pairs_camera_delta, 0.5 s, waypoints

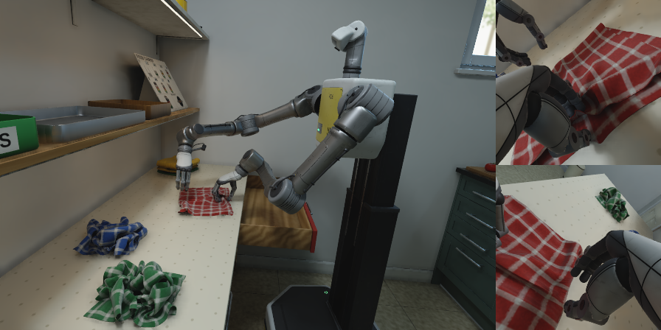R -284 93 1238, -15 95 26, 16 29 -94, 36, tips 14 24 134, 25 77 136, 7 77 136, -11 77 131. L -109 157 1295, -11 96 26, 99 9 7, 29, tips 16 -32 133, 24 -77 135, 6 -78 135, -11 -74 132. Base. Camera 1313, 7 -96 -26

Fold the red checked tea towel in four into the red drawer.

R: position x=+0 y=+0 z=+0 rotation rx=+0.0 ry=-0.1 rz=-0.1 grip=+1 thumb thumb_x=+0 thumb_y=-1 thumb_z=+0 index index_x=+0 index_y=+0 index_z=+0 middle middle_x=+0 middle_y=+0 middle_z=+0 ring ring_x=+0 ring_y=-1 ring_z=+0 | L: position x=+30 y=+3 z=+5 rotation rx=+0.0 ry=+0.0 rz=-0.2 grip=-29 thumb thumb_x=+2 thumb_y=-23 thumb_z=-7 index index_x=-1 index_y=+14 index_z=-3 middle middle_x=+0 middle_y=+8 middle_z=-2 ring ring_x=+0 ring_y=+1 ring_z=+0 | base forward=+0 left=+0 turn_left=+0.0
